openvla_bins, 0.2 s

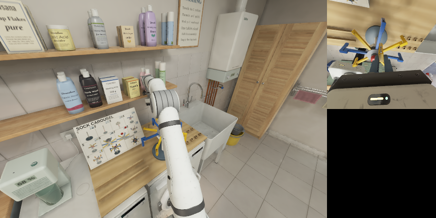R -41 24 820, 26 91 32, 63 -41 66, 13. Base. Camera 1658, 0 -85 -52

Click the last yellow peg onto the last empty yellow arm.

87 135 124 131 99 112 0 128 128 128
